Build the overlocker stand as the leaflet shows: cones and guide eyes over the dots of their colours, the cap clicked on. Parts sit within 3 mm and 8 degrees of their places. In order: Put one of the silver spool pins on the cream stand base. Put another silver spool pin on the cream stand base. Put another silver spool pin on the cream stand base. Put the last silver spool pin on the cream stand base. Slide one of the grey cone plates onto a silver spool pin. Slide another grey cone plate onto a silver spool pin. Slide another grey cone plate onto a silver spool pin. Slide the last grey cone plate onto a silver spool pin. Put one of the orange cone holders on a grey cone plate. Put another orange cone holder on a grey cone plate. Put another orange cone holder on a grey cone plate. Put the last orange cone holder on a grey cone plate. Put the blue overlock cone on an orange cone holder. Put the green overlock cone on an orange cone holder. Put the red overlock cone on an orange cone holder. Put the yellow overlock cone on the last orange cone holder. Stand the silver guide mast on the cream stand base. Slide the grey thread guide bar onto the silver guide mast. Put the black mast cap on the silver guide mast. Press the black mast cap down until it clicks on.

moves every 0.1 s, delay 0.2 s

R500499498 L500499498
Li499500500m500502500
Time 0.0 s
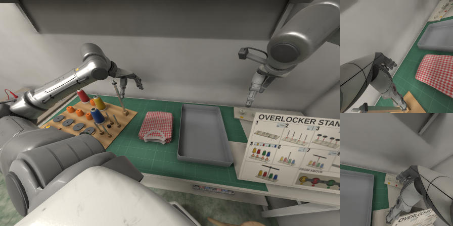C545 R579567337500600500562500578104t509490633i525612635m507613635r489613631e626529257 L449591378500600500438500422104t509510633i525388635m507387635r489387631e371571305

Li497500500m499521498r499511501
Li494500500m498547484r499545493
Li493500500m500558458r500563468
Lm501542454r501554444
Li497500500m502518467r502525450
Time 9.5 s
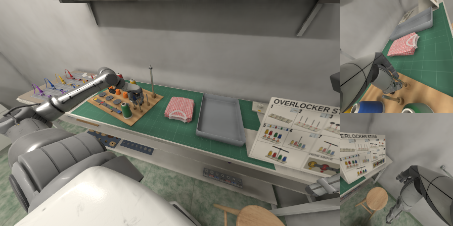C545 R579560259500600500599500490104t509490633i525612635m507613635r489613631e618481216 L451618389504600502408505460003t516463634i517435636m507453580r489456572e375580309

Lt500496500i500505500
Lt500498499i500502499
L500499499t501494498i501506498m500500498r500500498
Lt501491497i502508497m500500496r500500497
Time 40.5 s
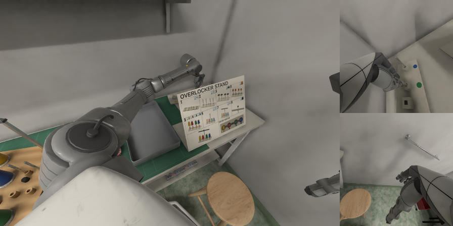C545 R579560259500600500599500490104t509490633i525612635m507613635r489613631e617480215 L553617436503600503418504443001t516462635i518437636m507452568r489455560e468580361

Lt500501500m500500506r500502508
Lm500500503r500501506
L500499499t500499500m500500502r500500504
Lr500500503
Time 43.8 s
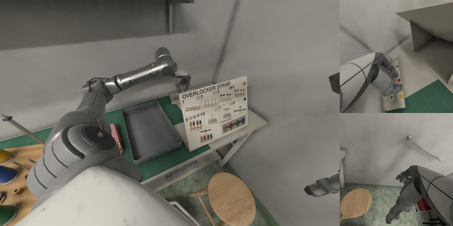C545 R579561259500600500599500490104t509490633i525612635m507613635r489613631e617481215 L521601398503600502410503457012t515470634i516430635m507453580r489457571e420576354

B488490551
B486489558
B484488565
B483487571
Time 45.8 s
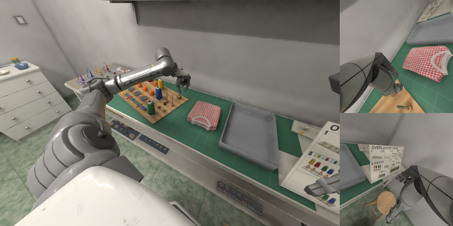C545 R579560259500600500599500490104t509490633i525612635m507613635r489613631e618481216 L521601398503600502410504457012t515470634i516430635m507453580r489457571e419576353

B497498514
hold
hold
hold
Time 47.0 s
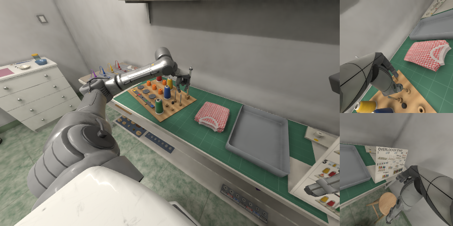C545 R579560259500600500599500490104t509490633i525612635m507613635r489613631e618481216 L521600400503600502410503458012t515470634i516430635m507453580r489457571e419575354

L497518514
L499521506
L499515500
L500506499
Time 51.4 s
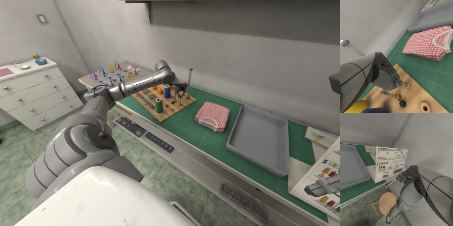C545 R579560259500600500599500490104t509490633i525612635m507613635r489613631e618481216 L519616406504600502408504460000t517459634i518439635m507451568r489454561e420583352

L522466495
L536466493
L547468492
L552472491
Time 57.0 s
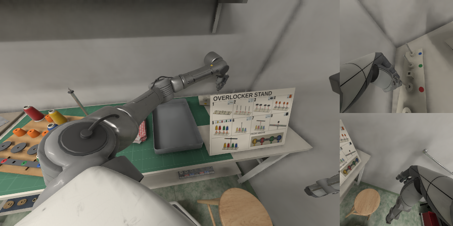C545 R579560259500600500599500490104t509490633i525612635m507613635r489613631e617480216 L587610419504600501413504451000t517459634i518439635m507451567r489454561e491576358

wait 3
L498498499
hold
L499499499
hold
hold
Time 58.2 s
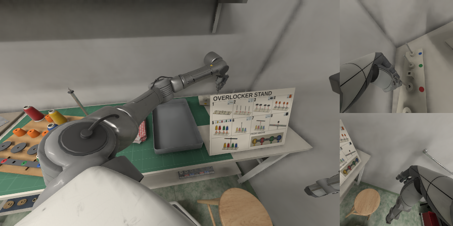C545 R579560259500600500599500490104t509490633i525612635m507613635r489613631e617480216 L587610419504600502413504451000t517459634i518439635m507451567r489454561e490577358

L500504499
L500505499
L499505498
L499505498
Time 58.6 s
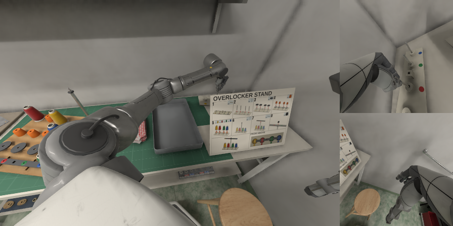C545 R579560259500600500599500490104t509490633i525612635m507613635r489613631e617480216 L587612419505600503413506451000t517459634i518439635m507451567r489454561e490578358

L499505499
L499505499
L499505499t501493498i501506498
L500503499t500497499i500503499
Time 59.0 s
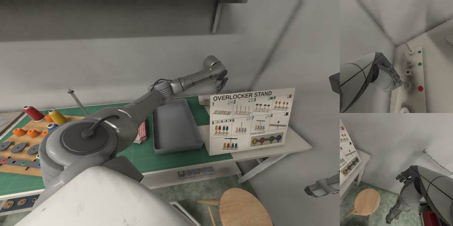C545 R579560259500600500599500490104t509490633i525612635m507613635r489613631e617480216 L587615419504600503413505451000t517459634i518439635m507451567r489454561e490580357

L500502499t500501500i500499500
L499501499
Li500499500
Lt500501500i500499500
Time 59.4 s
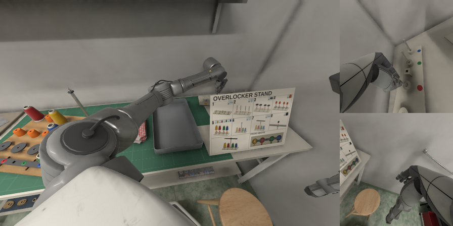C545 R579560259500600500599500490104t509490633i525612635m507613635r489613631e617480216 L587617419505600503413505451000t517460634i517438635m507451567r489454561e490580357

Lt500502500i500498500
Lt500503500i500497500
Lt499503500m500500502r500501502
L499492498i499499500r500502505
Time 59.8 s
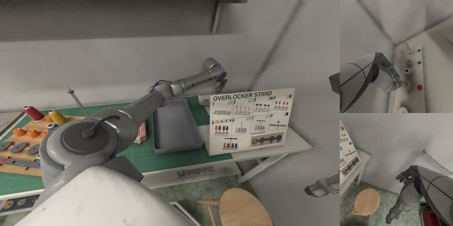C545 R579560259500600500599500490104t509490633i525612635m507613635r489613631e617480216 L587617419505600503413506451002t517462634i518436635m507451567r489454561e490580357

L499484498m500502507r500501506
L497476498t499504500i499497500m500502509r500501506
L493473496t499506500i499495500r500501506
L481476493t499505500m500499504
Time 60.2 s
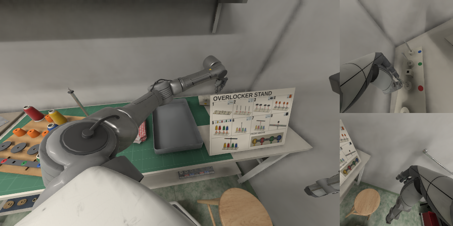C545 R579561259500600500599500490104t509490633i525612635m507613635r489613631e617480216 L586612419505600503413506451005t516464634i517434635m507453574r489455567e489578358

L466483490i500498500m500500502e464501509
L454488487m500500502e451504509
L448491485499501500500
L446492484m500500502
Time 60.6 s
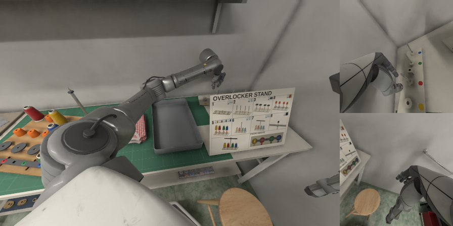C545 R579561259500600500599500490104t509490633i525612635m507613635r489613631e617480216 L574604415505600504413506451012t515469634i516429635m507453579r489457571e474578361

L446492484499501500500
L446492483
L446492483499502501500
L446492483
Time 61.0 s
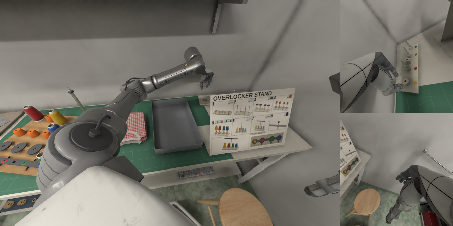C545 R579561259500600500599500490104t509490633i525612635m507613635r489613631e618481216 L552601409505600504413507452012t515469634i517429635m507453580r489457571e451580361

L446491484
L449493485
L454495486499501500500
L465501489
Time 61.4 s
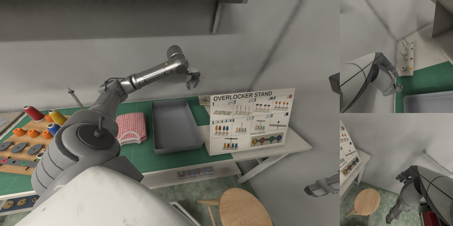C545 R579561259500600500599500490104t509490633i525612635m507613635r489613631e618481216 L531598403505600504412506453012t515469634i517429635m507453580r489457571e429578357

L477508492
L489508495
L496504498
hold
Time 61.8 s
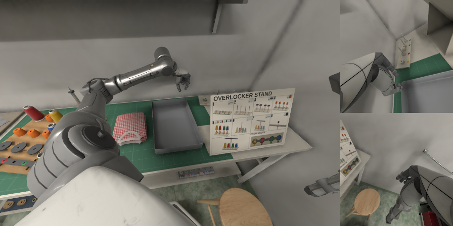C545 R579561259500600500599500490104t509490633i525612635m507613635r489613631e618481216 L520600400505600503412506454012t515469634i517429635m507453580r489457571e418576353

hold
hold
B499499504
B496498513
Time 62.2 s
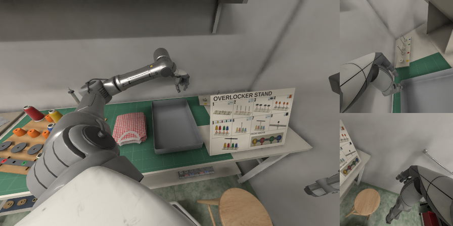C545 R579561259500600500599500490104t509490633i525612635m507613635r489613631e618481216 L520601400505600503412506454012t515469634i517429635m507453580r489457571e417576352

B492496525
B488495536
L499497497500500500500 B485493548
L499498498 B483491558
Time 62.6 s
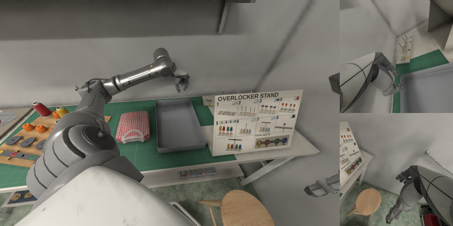C545 R579561259500600500599500490104t509490633i525612635m507613635r489613631e617480215 L520601399505600503412506454012t515469634i517429635m507453580r489457571e417576352

B480489566
B478488572
B477488577
B476487580
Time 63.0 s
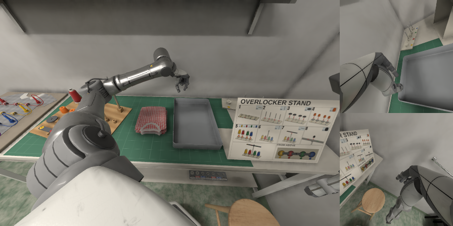C545 R579561259500600500599500490104t509490633i525612635m507613635r489613631e618481215 L520601399505600503412505454012t515469634i517429635m507453580r489457571e417576352

B475487581
B476487580
B477488577
B478488573
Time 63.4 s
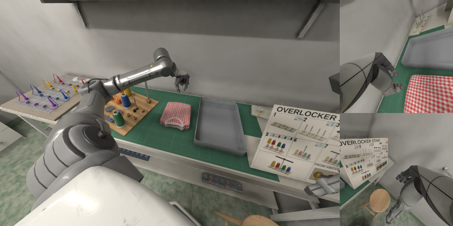C545 R579560259500600500599500490104t509490633i525612635m507613635r489613631e618481216 L520601399505600503412506454012t515469634i517429635m507453580r489457571e418576352

B480490566
B483491557
B486493547
L501499499 B489494537
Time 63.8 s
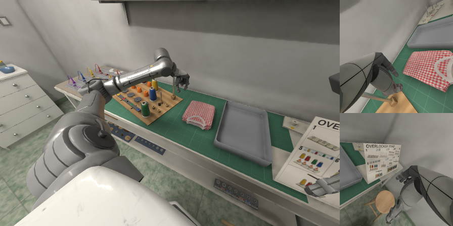C545 R579560259500600500599500490104t509490633i525612635m507613635r489613631e618481216 L520600400505600503412506454012t515469634i517429635m507453580r489457571e418576353

B492496525
B496498512
hold
hold
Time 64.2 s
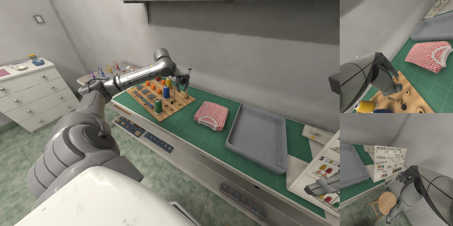C545 R579561259500600500599500490104t509490633i525612635m507613635r489613631e618481216 L520600400505600503412506454012t515469634i517429635m507453580r489457571e418576353

hold
hold
hold
L498493502
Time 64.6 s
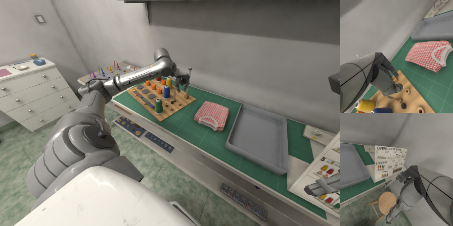C545 R579561259500600500599500490104t509490633i525612635m507613635r489613631e618481216 L520601399505600503412506454012t515469634i517429635m507453580r489457571e418576352

L495489507
L490493517500502500500
L485501526500504500500
L481508533500505501500
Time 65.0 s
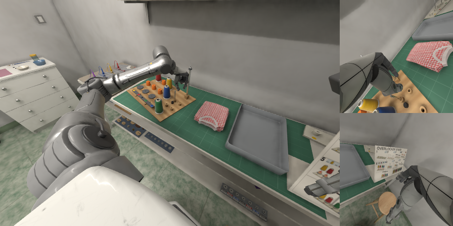C545 R579561259500600500599500490104t509490633i525612635m507613635r489613631e618481216 L518598403505600503411505455012t515469634i517429635m507453580r489457571e417574353

L480514533500504501500
L486518524
L492519512
L497513503
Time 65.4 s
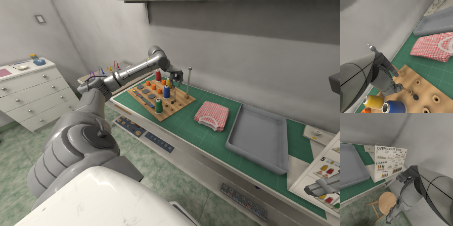C545 R579561259500600500599500490104t509490633i525612635m507613635r489613631e618481216 L510604416504600501409504460012t515469634i517429635m507453580r489457571e418575353

L499505499
hold
hold
hold
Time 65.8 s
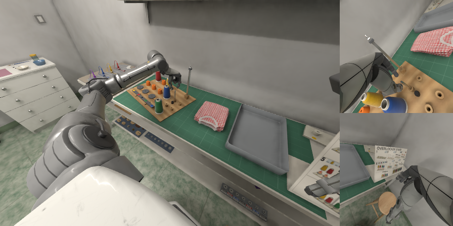C545 R579561259500600500599500490104t509490633i525612635m507613635r489613631e618481216 L510608417504600502409505459012t515469634i517429635m507453580r489457571e418576353

L501504499500501500500
L501510499
L500517498
L500519498
L500517498
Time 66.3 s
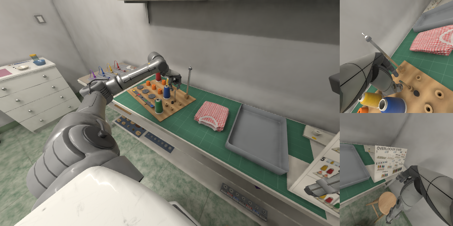C545 R579561259500600500599500490104t509490633i525612635m507613635r489613631e618481216 L510612417504600502408505460012t515469634i517429635m507453580r489457571e418579352

L500513499
L500507499
hold
hold
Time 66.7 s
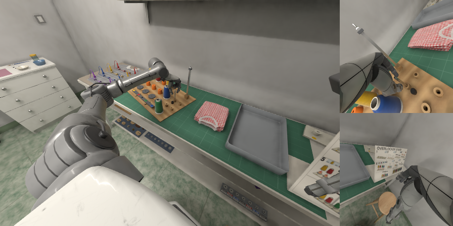C545 R579561259500600500599500490104t509490633i525612635m507613635r489613631e618481216 L510618417504600502408504460012t515469634i517429635m507453580r489457571e418581351

L500498498
Lt500498500i500502500
Lt501495500i500505500
hold
Lt501496500i501505500
Lt501496500i501505500
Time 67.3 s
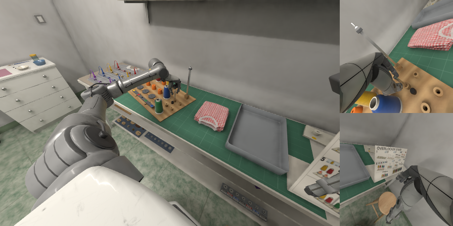C545 R579561259500600500599500490104t509490633i525612635m507613635r489613631e618481216 L510618417504600502408505460006t516466634i517433636m507453581r489457571e418582351

Li501505500
Lt500496500i500505500
Lt500496500i500505500
Li500506500
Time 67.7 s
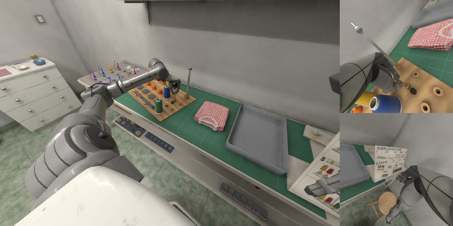C545 R579561259500600500599500490104t509490633i525612635m507613635r489613631e618481216 L510618417504600502408505460000t517462634i518439636m507453581r489457571e418581351

Lt500498499i501504498m500500499
Lt500493497i501508496m500500497r500500498
Lt501491497i502508496m500500496r500500497
Lt501490497r500500497
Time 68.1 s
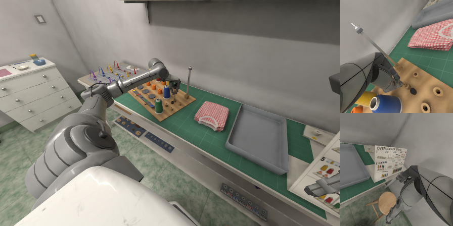C545 R579561259500600500599500490104t509490633i525612635m507613635r489613631e618481216 L510618417504600502408505460000t517461634i518441635m507453579r489457571e418581351

Lt500491498m500500497r500500497
Lt501492498m500500497r500500497
Lt501492498m500500497r500500497
Lt501492497m500500497r500499497
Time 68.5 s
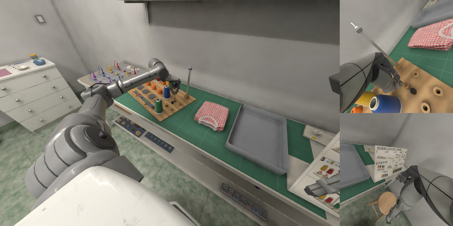C545 R579561259500600500599500490104t509490633i525612635m507613635r489613631e618481216 L510618417504600502408505460000t517460634i518441635m507453575r489456566e418581351

hold
Lt501492497m500500497r500499497
hold
Lt501492498m500500497r500499498
hold
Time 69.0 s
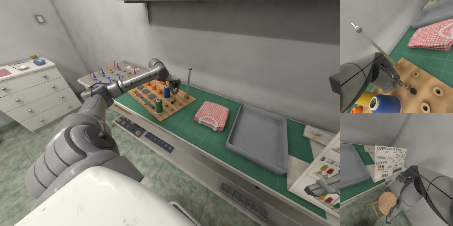C545 R579561259500600500599500490104t509490633i525612635m507613635r489613631e618481216 L510618417504600502408505460000t517460634i518441635m507453571r489455562e418581351

Lt501492498m500499498r500499499
L500497499
L500490499
L501479498
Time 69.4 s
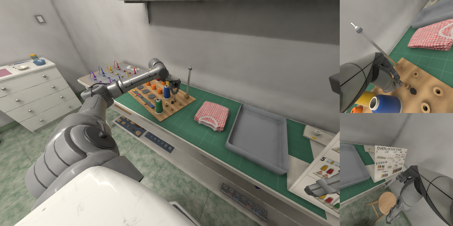C545 R579561259500600500599500490104t509490633i525612635m507613635r489613631e618481216 L510618417504600502408505460000t517460634i518441635m507452569r489454561e418581351

L503466494
L505458489
L511455479500499500500
L517459469500498500500
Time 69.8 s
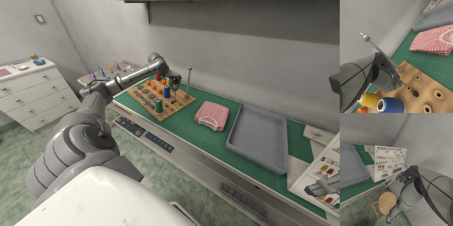C545 R579561259500600500599500490104t509490633i525612635m507613635r489613631e618481215 L511606415504600502408505460000t517460634i518441635m507452568r489454561e418576353

L521467464500498500500
L520477466500498500500
L515490474
L510500482
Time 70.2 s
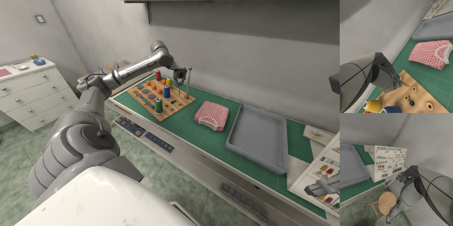C545 R579561259500600500599500490104t509490633i525612635m507613635r489613631e618481216 L518592403504600503410505457000t517460634i518441635m507452568r489454561e419571354

L505503490
hold
hold
hold
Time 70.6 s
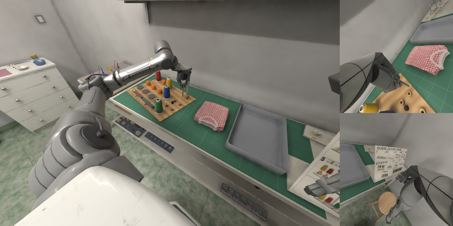C545 R579561259500600500599500490104t509490633i525612635m507613635r489613631e618481216 L521593398504600502410505457000t517460634i518441635m507452568r489454561e419572354

B501500497
B503502489
L500499499 B507503478
B511505465
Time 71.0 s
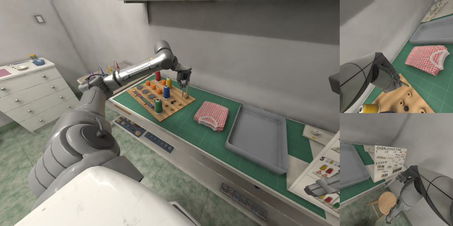C545 R579560259500600500599500490104t509490633i525612635m507613635r489613631e618481216 L521593398504600502410505457000t517460634i518441635m507452568r489454561e420572355

B514506454
B517508444
B520509435
B523510428
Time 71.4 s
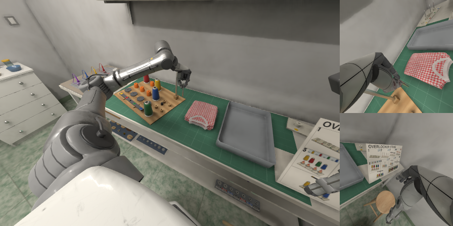C545 R579561259500600500599500490104t509490633i525612635m507613635r489613631e618481217 L521593399504600502410505457000t517460634i518441635m507452568r489454561e417572352

B524510423
B525510420
B525510419
B525510420
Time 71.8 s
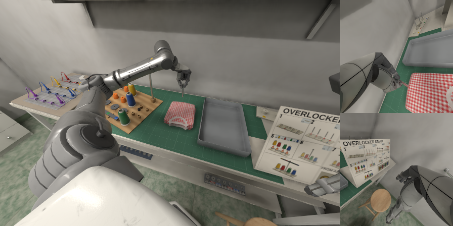C545 R579561259500600500599500490104t509490633i525612635m507613635r489613631e618481215 L521593398504600502410505457000t517460634i518441635m507452568r489454561e420572354

B524510422
B523509427
B520508434
B518507443
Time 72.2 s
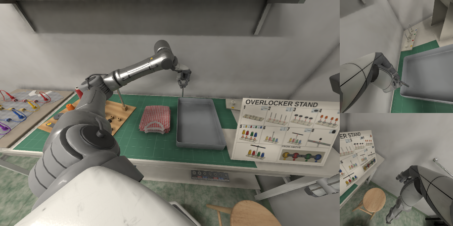C545 R579561259500600500599500490104t509490633i525612635m507613635r489613631e618481217 L521593398504600502410505457000t517460634i518441635m507452568r489454561e415572351

B515507452
B511505463
B507503475
B504502488
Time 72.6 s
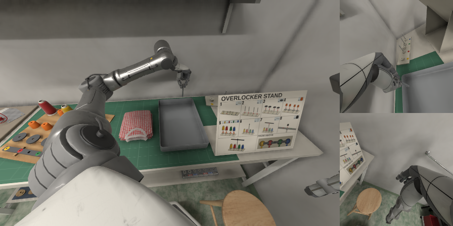C545 R579561259500600500599500490104t509490633i525612635m507613635r489613631e617481215 L521593398504600502410504457000t517460634i518441635m507452568r489454561e419572354

hold
Lt502491497i500508498m500499499r500499499
hold
hold
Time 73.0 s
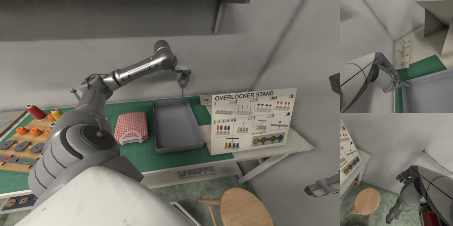C545 R579560259500600500599500490104t509490633i525612635m507613635r489613631e618481216 L521593398504600502410505457000t517460634i518440635m507452568r489454560e419572354

hold
L504493500
L509489503
L520492507500499500500
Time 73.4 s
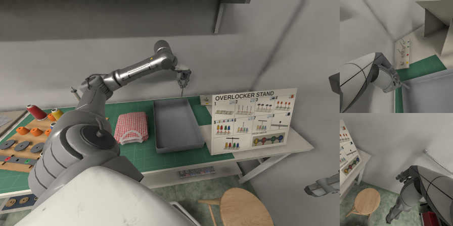C545 R579561259500600500599500490104t509490633i525612635m507613635r489613631e618481216 L521592399504600502410505457000t517459634i517440636m507451567r489453560e420572355

L531500512500497500500
L541506516500495500500
L546510519501495500500
L548512520501495500500
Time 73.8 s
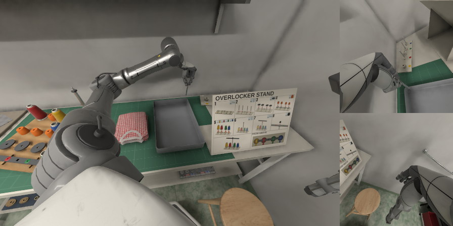C545 R579561259500600500599500490104t509490633i525612635m507613635r489613631e618481216 L533592404504600501411504454000t517459634i517440636m507451567r489453560e433574359

L549512520501494500500
L549513519501494499500
L548515519502495499500
L544518518502495499500t502493498
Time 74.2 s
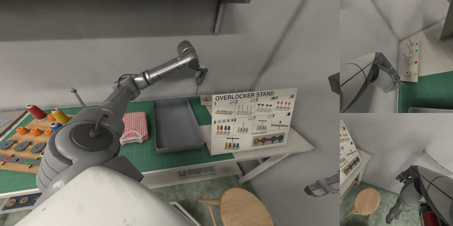C545 R579561259500600500599500490104t509490633i525612635m507613635r489613631e617480216 L553598413503600501415503447000t517459634i517440636m507451567r489453560e455577362

L538520516502496500500
L526521510501497500500
L514520505
L505514502
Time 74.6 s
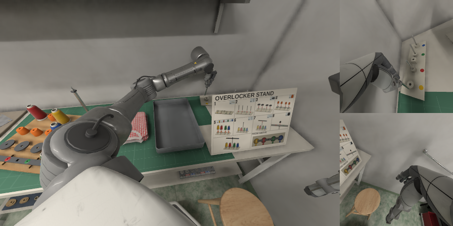C545 R579561259500600500599500490104t509490633i525612635m507613635r489613631e617480216 L568606420503600502418503443000t517460634i517440636m507451567r489453560e472578361

L501506500
hold
hold
hold
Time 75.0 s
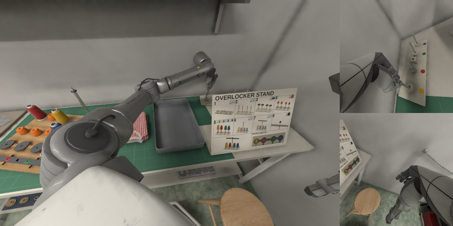C545 R579561259500600500599500490104t509490633i525612635m507613635r489613631e617480216 L570610420503600502418504442000t517460634i517440636m507451567r489453560e474580361

L499499499501500498500
L499499499502500496500
L499498498503500496500
L499498498503500496500i502509497
